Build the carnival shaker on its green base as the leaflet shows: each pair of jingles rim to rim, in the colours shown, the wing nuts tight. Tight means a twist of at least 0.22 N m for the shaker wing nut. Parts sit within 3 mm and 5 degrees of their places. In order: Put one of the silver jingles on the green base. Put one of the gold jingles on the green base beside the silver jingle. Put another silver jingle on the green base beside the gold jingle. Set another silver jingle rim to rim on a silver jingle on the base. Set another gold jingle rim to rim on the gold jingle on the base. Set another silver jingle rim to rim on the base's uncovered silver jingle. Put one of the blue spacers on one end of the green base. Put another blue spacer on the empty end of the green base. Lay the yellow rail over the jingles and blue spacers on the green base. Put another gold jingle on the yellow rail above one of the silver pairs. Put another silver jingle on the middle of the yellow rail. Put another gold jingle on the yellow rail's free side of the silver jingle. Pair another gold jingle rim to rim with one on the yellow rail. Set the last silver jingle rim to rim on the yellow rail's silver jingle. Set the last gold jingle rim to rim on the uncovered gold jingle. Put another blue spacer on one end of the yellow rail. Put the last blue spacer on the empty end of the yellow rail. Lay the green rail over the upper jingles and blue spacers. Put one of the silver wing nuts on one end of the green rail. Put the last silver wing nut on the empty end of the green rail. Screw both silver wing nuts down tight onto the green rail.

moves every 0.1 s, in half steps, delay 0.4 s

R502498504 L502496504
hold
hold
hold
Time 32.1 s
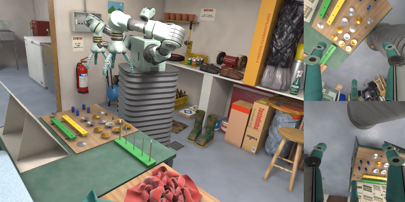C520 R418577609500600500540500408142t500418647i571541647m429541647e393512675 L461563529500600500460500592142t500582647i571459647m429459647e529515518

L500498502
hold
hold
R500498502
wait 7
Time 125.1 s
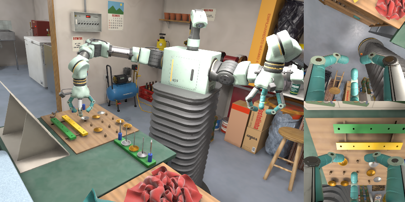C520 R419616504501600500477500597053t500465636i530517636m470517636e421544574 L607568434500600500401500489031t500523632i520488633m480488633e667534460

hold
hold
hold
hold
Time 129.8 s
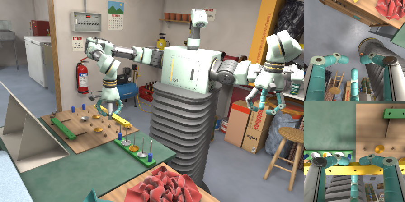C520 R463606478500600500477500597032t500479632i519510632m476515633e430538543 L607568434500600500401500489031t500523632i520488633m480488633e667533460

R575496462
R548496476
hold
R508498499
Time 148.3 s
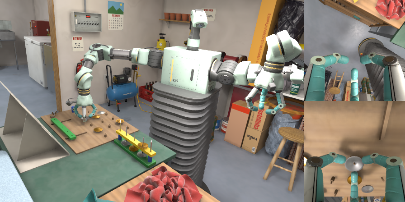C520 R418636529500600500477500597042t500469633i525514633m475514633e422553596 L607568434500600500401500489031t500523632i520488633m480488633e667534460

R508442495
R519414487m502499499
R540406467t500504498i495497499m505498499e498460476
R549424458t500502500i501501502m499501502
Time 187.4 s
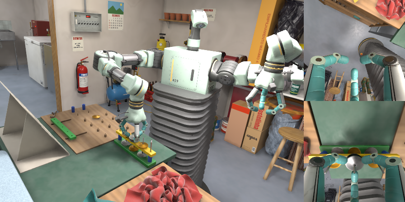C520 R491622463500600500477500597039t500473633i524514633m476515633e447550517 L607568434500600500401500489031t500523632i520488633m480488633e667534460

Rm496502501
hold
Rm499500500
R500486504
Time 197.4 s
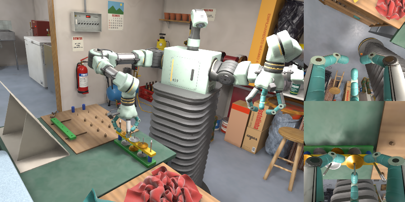C520 R481622474500600500477500597050t500467634i529517634m472517634e438549528 L607568434500600500401500489031t500523632i520488633m480488633e667533460

R434480585i495497500
R419502602t500504500i496498500m503498500
R414512607t500504499i498499498m501499499
R414516609t500503500i499500500m501499501
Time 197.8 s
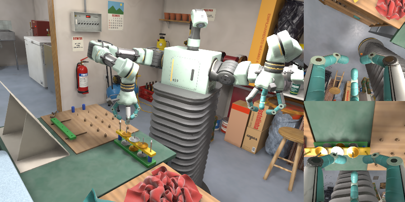C520 R480606476500600500477500597042t500472633i526515633m475515633e436539531 L607568434500600500401500489031t500523632i520488633m480488633e667533460

R416518609t500500499i497498499m502499499
R416522609t500501500i500500501m501500500
R416526607
R414528607
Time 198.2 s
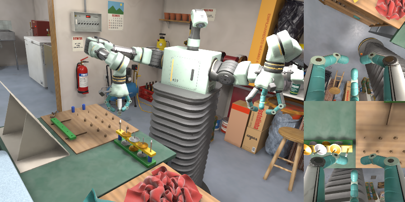C520 R468604491500600500477500597033t500475633i521512633m479512632e428538549 L607568434500600500401500489031t500523632i520488633m480488633e667533460

R416528607
R416528607
R416530609
R416530607
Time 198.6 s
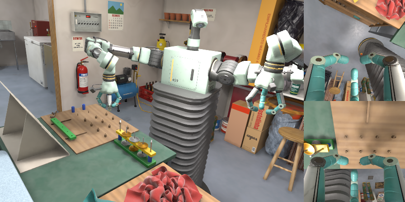C520 R453608508500600500477500597031t500476632i520512633m480512632e422541571 L607568434500600500401500489031t500523632i520488633m480488633e667534460

R416530607
R416530607
R416530607
R416530607
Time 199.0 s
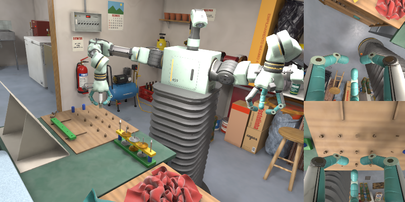C520 R439613526500600500477501597031t500477632i521512633m480512632e422546594 L607568434500600500401500489031t500523632i520488633m480488633e667534460

R418528606
R419528602
R425526596
R440520579
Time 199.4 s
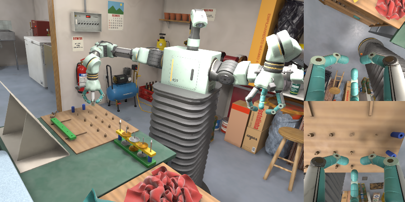C520 R425619544500600500477501597031t500477632i521512633m480512632e427551614 L607568434500600500401500489031t500523632i520488633m480488633e667533460

R456514557
R476506532
R489502515
hold
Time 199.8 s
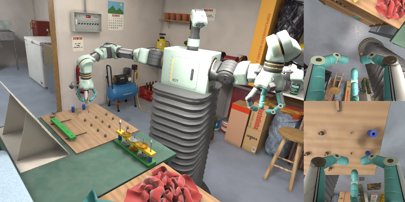C520 R411624561501600500477501597031t500477632i521512633m480512632e433555627 L607568435500600500401500489031t500523632i520488633m480488633e667533460

hold
hold
R502510502
R502524502
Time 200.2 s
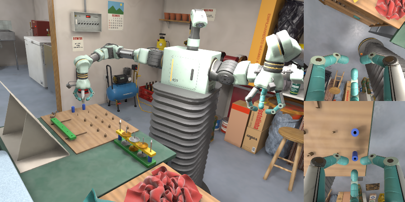C520 R405626568500600500477500597031t500477632i521512633m480512632e435556631 L607568434500600500401500489031t500523632i520488633m480488633e667533460

R502532502
R500532500
R502530500
R502528502t500503501i496498500m503498501
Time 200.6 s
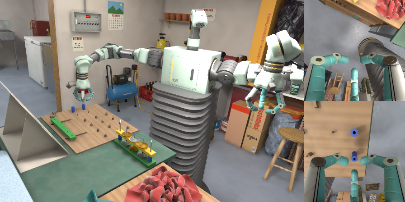C520 R405627568500600500477500597031t500477632i521512633m480512632e436556631 L607568434500600500401500489031t500523632i520488633m480488633e667533460

R502518502t500504501i495497500
Rt500504500m504497500
R502502500t500504500i495497500m505497500
Rt500504500m505497500
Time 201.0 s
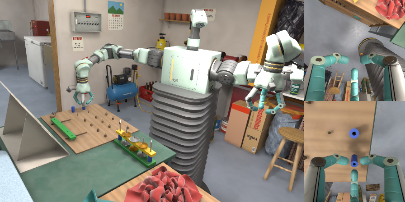C520 R405633569500600500477500597031t500477632i521512633m480512632e435556630 L607568434500600500401500489031t500523632i520488633m480488633e667533460

Rt500504500
Rt500501498i497498498m503499498
Rt500502497i494497496m505497496
Rt500502498
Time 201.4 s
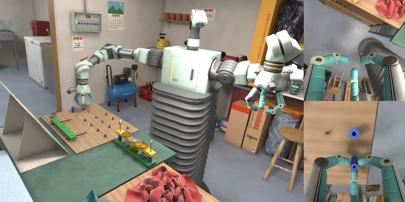C520 R405635568500600500477500597019t500482633i515509633m485509633e434556629 L607568434500600500401500489031t500523632i520488633m480488633e667533460

R500486502t500503499m504498498
R500466502i496498498
R504436498
R511408489
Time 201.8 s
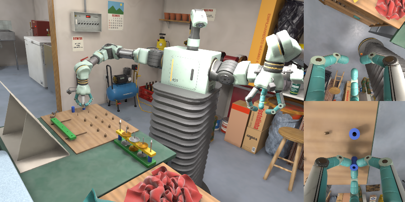C520 R405635568500600500477500597014t500484632i512507632m488507632e434556629 L607568434500600500401500489031t500523632i520488633m480488633e667533460

R530402468i496497498m504498498
R554416440
R574440414
R587458399i495497497
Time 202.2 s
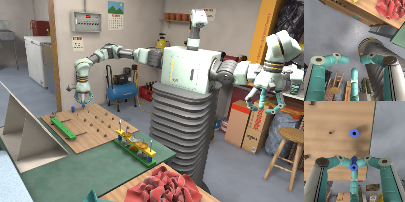C520 R405629568500600500477500597013t500484632i512507632m487507632e435556630 L606568434500600500401500489031t500523632i520488633m480488633e667533460

R590466395t500503498
R594470393500500500500
R594470395t500502499i497498498m503498498e460472395
R594470395e463470380
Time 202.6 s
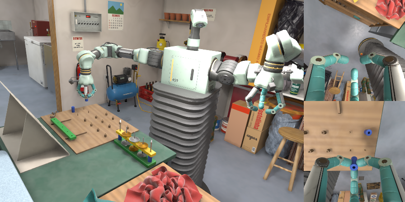C520 R412617560500600500477500597013t500484632i512507632m488507632e433554627 L607568435500600500401500489031t500523632i520488633m480488633e667533460

R594470395e468468372
R594472393
R594470393
R592470393
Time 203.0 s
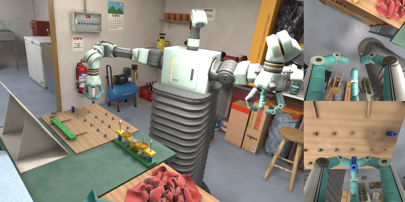C520 R427612542499600500477500597013t500484632i512507632m487507632e426551612 L607568434501600500401501489031t500523632i520488633m480488633e667533460

R592472393
R592474393
R594478393
R594482393
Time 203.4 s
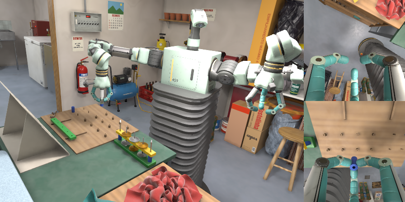C520 R444607521499600500477499597013t500484632i512507632m487507632e421546590 L607568434500600500401500489031t500523632i520488633m480488633e667533460

R594486393
R594492393
R594496393
R594498393
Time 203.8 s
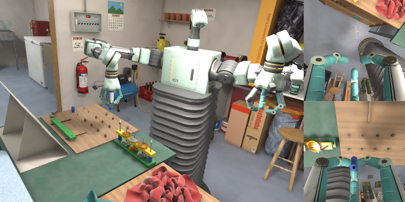C520 R460603503500600501477499597013t500484632i512507632m487507632e422543565 L607568434500600500401500489031t500523632i520488633m480488633e667533460

R594496393
R594496393
R592496393i497497498
R592498393i496497497
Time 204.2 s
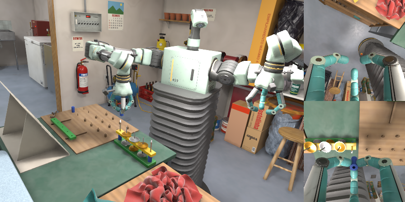C520 R474602486500600501477499597013t500484632i512507632m487507632e430542541 L607568434500600500401500489031t500523632i520488633m480488633e667533460

R590498395t500503498m504498498
R589498399
R578496412
R561496433
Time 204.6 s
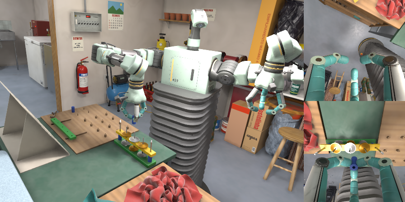C520 R492601465500600501477499597013t500484632i512507632m487507632e444541521 L607568434500600500401500489031t500523632i520488633m480488633e667533460

R539496457
R521498480
hold
R500498502
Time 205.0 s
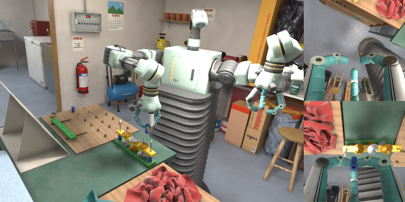C520 R506602448500600501477499597013t500484632i512507632m488507632e462541505 L607568434500600500401500489031t500523632i520488633m480488633e667533460

hold
hold
R498504506498500500500
R499514508496500500500
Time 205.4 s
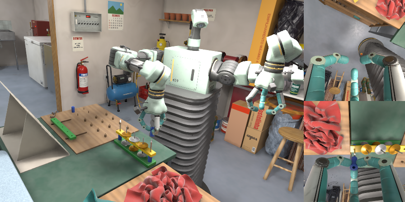C520 R510602444500600500477500597013t500484632i512507632m488507632e469541501 L607568434500600500401500489031t500523632i520488633m480488633e667533460

R499520508
R498522506
R498522504
R500524502
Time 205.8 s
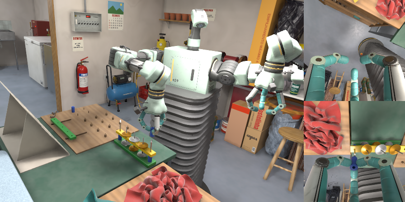C520 R510602444500600500477500597013t500484632i512507632m488507632e468541501 L607568434500600500401500489031t500523632i520488633m480488633e667533460

R500532502
R500540504
R498552504
R498558504
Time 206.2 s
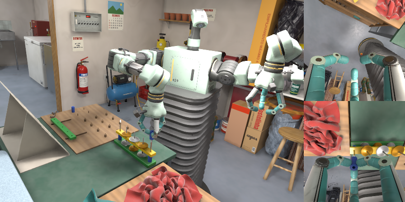C520 R510606445500600499477501597013t500484632i512507632m488507632e467544502 L607568434500600500401500489031t500523632i520488633m480488633e667533460

R500554504
R500540504t500502499i497498498m503498498
R500524502t500501499i499499499m501499499
Rt500499500i501500500m499500500
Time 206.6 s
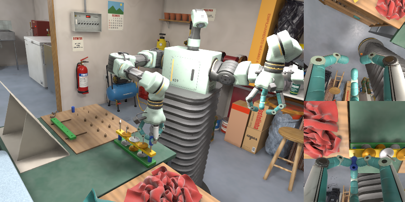C520 R510614444500600499477501597013t500484632i512507632m488507632e467548501 L607568434500600500401500489031t500523632i520488633m480488633e667533460

Rt500498500i502501500m498501500
Rt500497500i503502500m497502500
R500498504t500496500i504502500m496502500
Rt500495500i506503500m495504500
